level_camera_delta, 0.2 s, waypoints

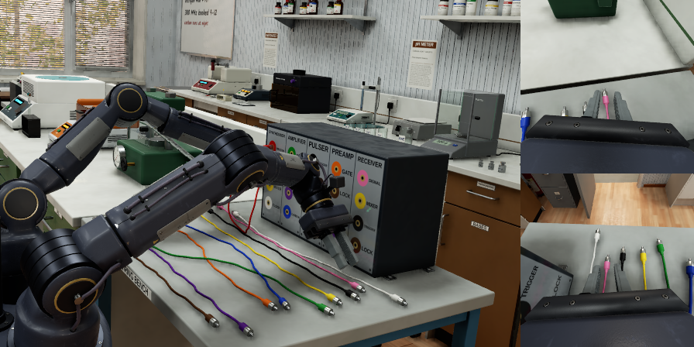R 211 443 1191, 46 71 -54, -75 0 -66, 25. L -81 442 1690, -21 70 68, 96 0 30, 25. Base. Camera 496, 1 22 98, 100 -7 0

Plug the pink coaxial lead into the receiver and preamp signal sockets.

R513523489500502500500 L497524506500502500500 B500500500
